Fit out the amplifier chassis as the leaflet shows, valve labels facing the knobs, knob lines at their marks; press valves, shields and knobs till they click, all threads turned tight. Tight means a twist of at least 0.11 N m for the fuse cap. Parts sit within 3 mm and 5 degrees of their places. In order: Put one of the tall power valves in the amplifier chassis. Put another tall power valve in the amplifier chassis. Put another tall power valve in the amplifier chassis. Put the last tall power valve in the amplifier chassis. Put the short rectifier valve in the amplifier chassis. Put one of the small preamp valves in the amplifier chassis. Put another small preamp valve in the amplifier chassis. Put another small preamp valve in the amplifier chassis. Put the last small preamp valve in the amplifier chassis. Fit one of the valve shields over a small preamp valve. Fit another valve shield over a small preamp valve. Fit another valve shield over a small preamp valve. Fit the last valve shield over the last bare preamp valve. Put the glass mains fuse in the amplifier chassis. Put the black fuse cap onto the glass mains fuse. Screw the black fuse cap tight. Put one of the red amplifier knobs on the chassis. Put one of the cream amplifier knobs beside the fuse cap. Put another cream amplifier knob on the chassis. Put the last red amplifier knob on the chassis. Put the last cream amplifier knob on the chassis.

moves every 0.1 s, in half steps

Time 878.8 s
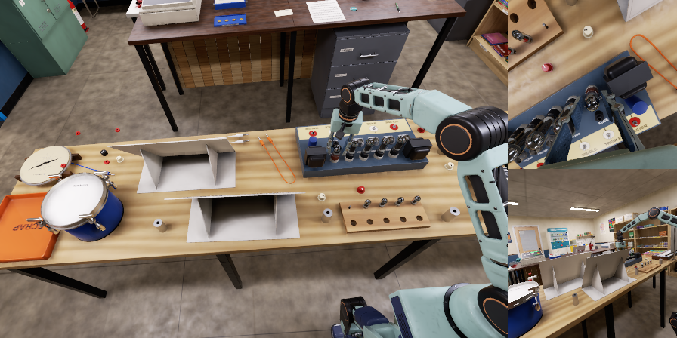C555 R569706411500600500403500523041e600602336

hold
hold
R501486498
R499470497
R500454496
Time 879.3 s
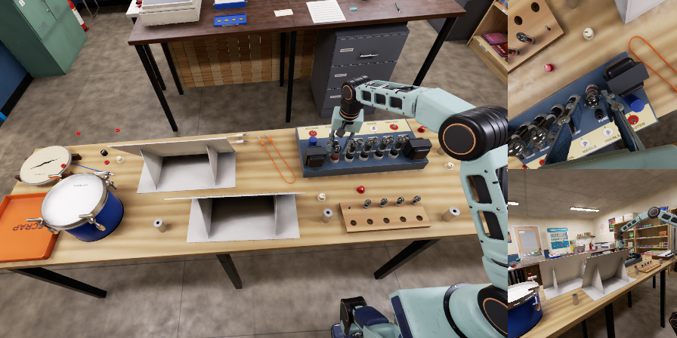C555 R569702411500600500403500523041e601601335

R502450487500504500500
R507460461500516500500
R517478433498528499493
R528502418500530500500
R539524414500528500500
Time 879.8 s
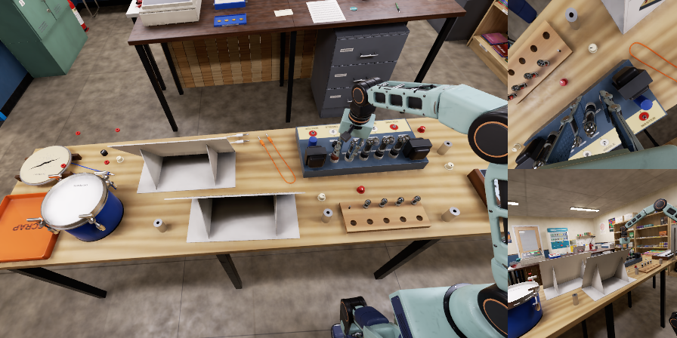C555 R574697396500600501409500541034e603588324

R547538412497528501500
R545540415497528501500
R546540413498528499500
R543536414498526499500e505472456
R541534413498522499500
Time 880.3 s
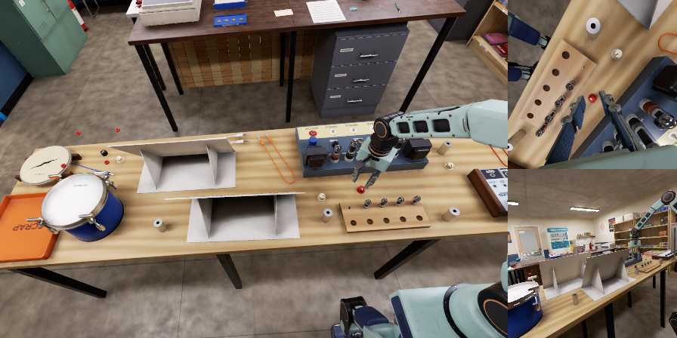C555 R586707372500600500422500563034e607578312

R536532420498516499500
R529524439498508499500
R519516465
R509508482
R503504495
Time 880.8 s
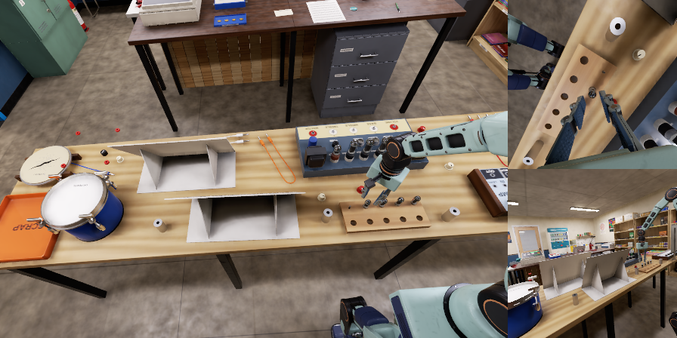C555 R592712360500600500426500567034e610575306

R500500500500500500500
hold
hold
R500510500
R500520500
R500534500
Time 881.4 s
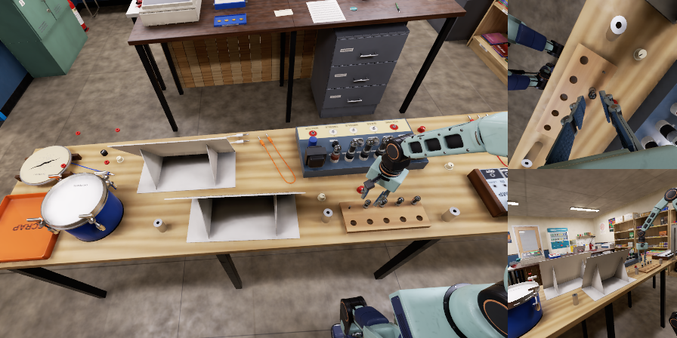C555 R592714360500600500426500567034e609576307

R500542500500502500500
R500538500
R498524499
R498510499
hold
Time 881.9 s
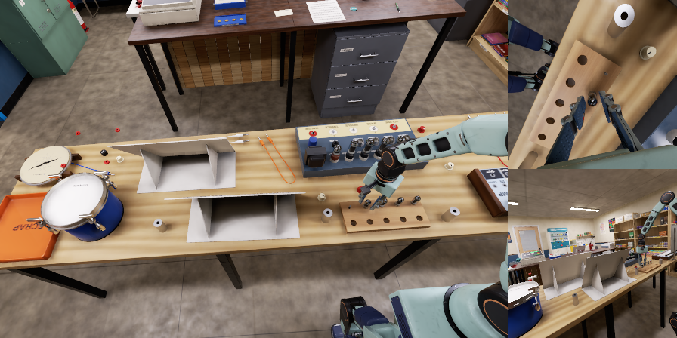C555 R592721360500600500427500568034e607579313

hold
R500500500500500500476
hold
hold
hold
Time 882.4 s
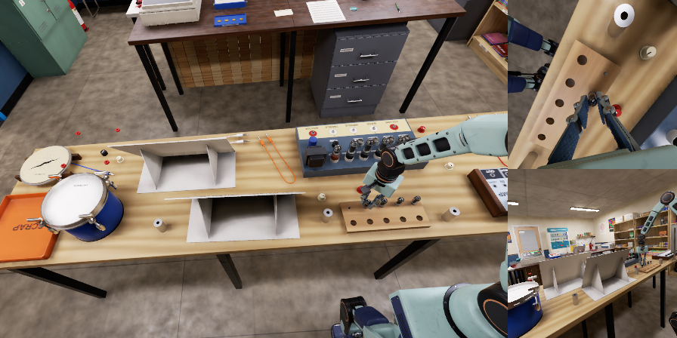C555 R592722360500600500427500568019e607579313

hold
hold
hold
hold
R500486500
R501468503
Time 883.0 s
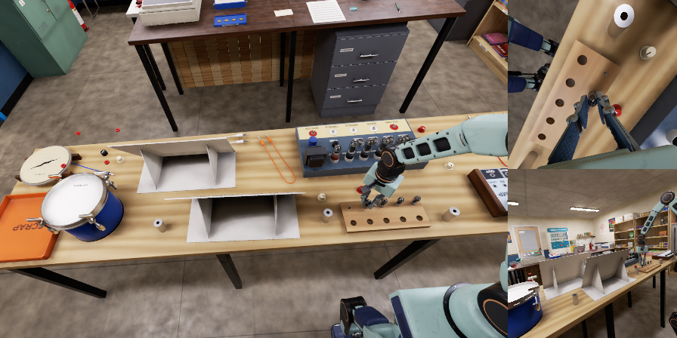C555 R592721360500600500427500568019e607579312

R501442512500498500500
R500422527500496500500
R501420549500492500500
R501428567498488499500
R501436580498488499500
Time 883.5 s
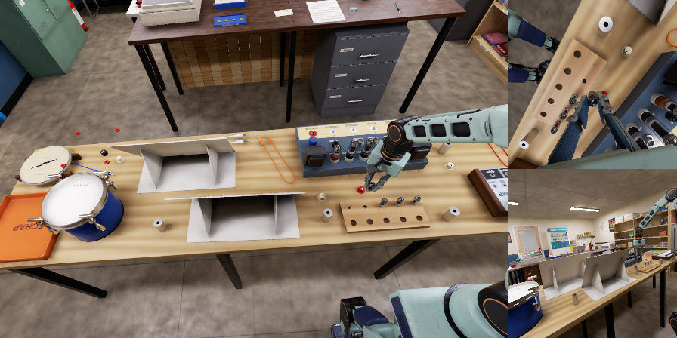C555 R592702370500600500422500563019e612575306

R501442587500486500500e496514527
R502444589500484500500
R500446589501484498500
R502446588503482499500
R501448587502478501500
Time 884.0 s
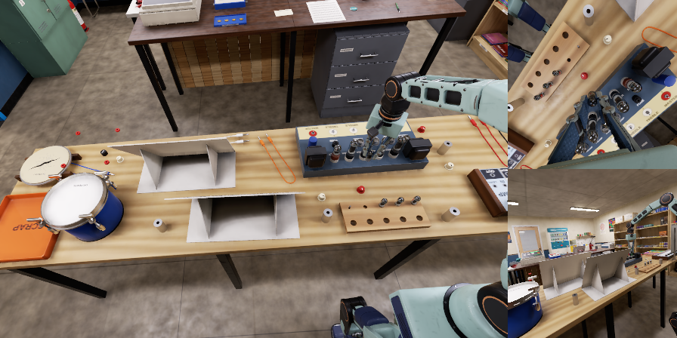C555 R592686394501600499414501551019e611580316

R500454593500476500500
R498470597500474500500
R499498595502472501500
R504530588503474499500
R512562572503482499500
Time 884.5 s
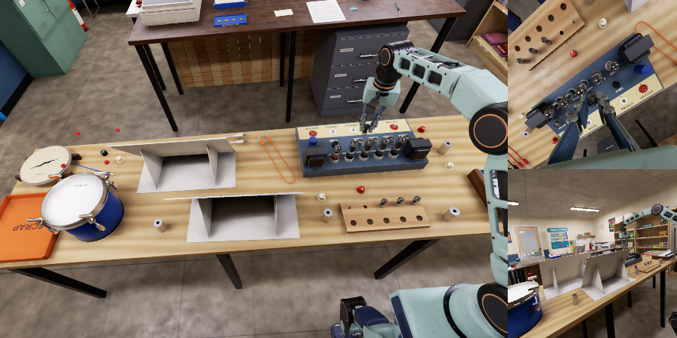C555 R592682419500600499404501529019e611597335

R523580558502488501500
R532588544502492501500
R533586533
R523564522
R515540511
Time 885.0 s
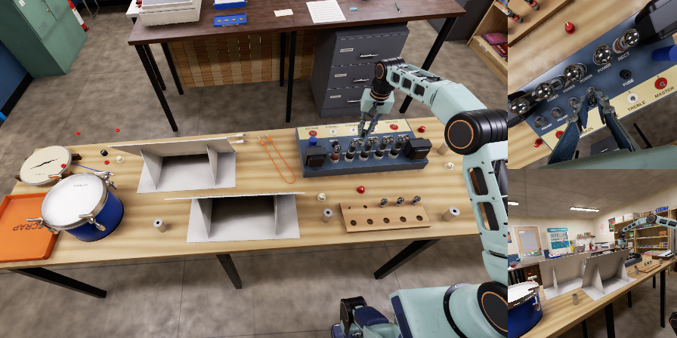C555 R599703430500600499403500523019e614612346

R507518503
hold
hold
hold
hold
R500502500
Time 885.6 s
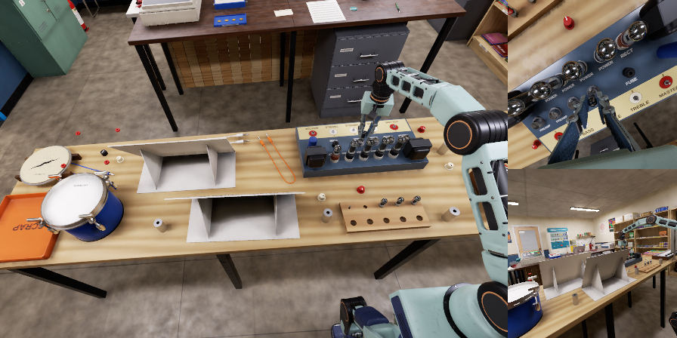C555 R600705430500600500403500523019e614613346

R499508502
R498510504500498500500
R498512504
R499510502
R497512501
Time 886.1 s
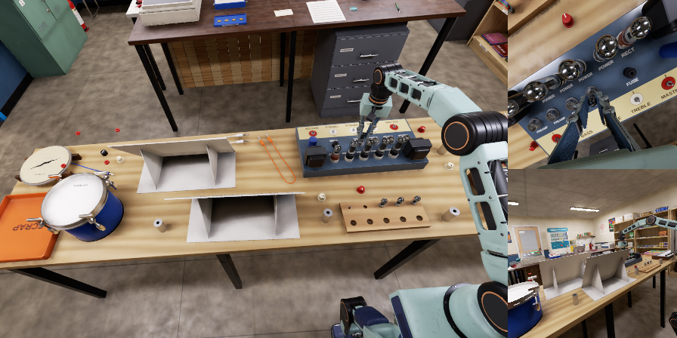C555 R600707431500600500402500522019e614615347

R500512500
R500512500
R500510500
R500510500
R500510500
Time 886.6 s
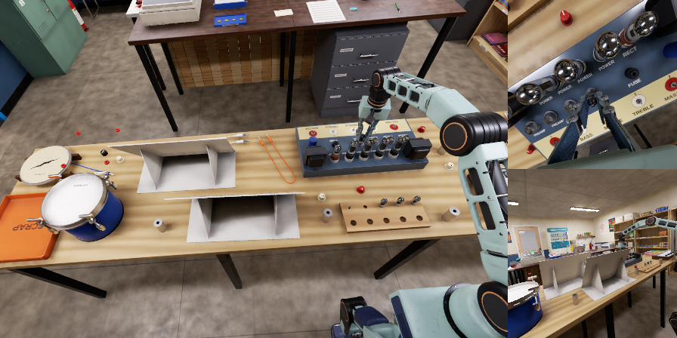C555 R600711431500600500402500522019e614616348

R500512500
R500514500
R500520500
R500524500
R500528500
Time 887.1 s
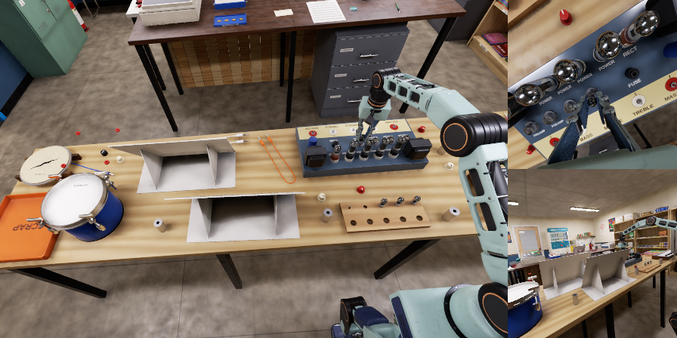C555 R600711431500600501402500522019e614616348

R500534500
R499504502
hold
hold
hold
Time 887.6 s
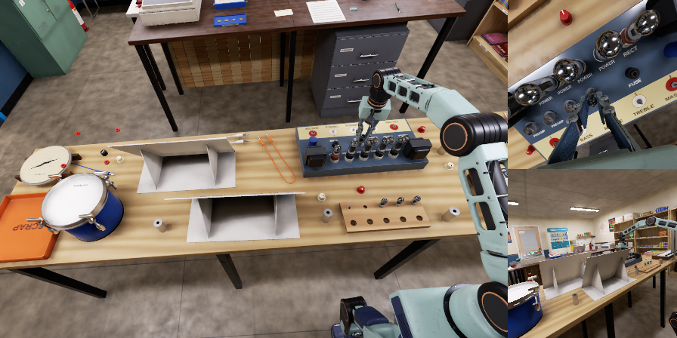C555 R600711431500600500402500522019e614616348

hold
hold
R498502499500500500513
hold
hold
hold
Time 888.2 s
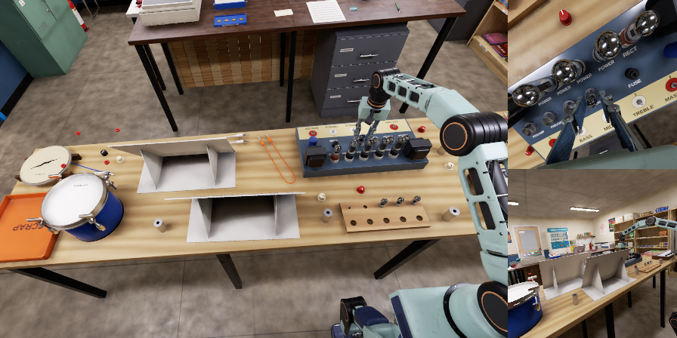C555 R599711431500600500402500522032e614616348

hold
hold
R500486500
R501466498
R502438496
R502418487
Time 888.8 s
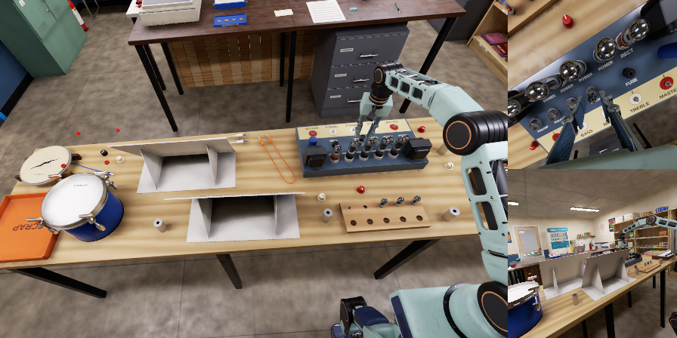C555 R599704430500600500402500522032e614613346

R504408469
R508416446
R511438426
R509462411498502499500
R509488402
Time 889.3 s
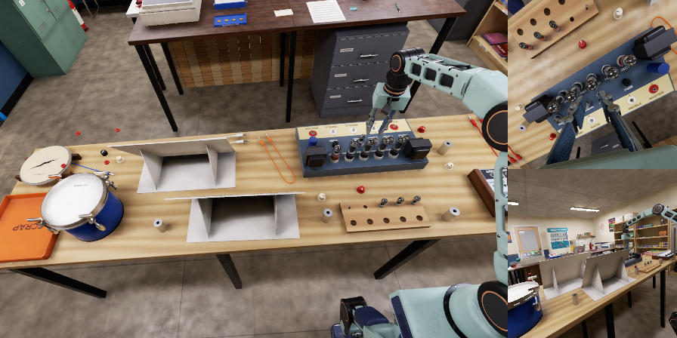C555 R601685415500600501403500522032e617592331

R511508399498502499503
R509530402497500501503
R506544408497500501503e500462449
R507554412
R506556414
